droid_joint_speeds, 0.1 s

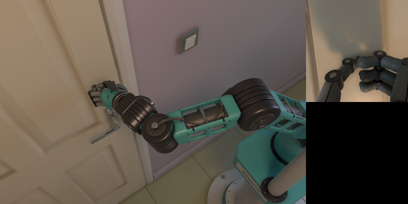R joints -74 41 64 61 16 -75, 438 538 1224, 91 14 -38, -14 99 2, 0, tips 0 3 120, 19 9 91, 0 10 91, -19 9 91. Camera -102 629 1911, 49 -24 -84, -51 -86 -5

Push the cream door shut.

[0.05, 0.03, -0.07, -0.03, 0.01, -0.04, 1.00, 0.000, 0.000, 0.000, 0.000, 0.000, 0.000, 0.000, 0.000, 0.000, 0.000, 0.000, 0.000]
